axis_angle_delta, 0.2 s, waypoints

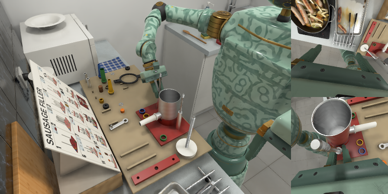R 375 -202 159, -1 58 -82, 100 3 0, 17. L 476 324 413, 0 0 -100, 0 -100 0, 110. Base. Camera 741 335 730, -35 -65 -67, -88 48 -1

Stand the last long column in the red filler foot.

right position: 0.0 0.0 0.0; gripper: 3.2
left position: 0.0 0.0 0.0
base: 0.0 0.0 0.0
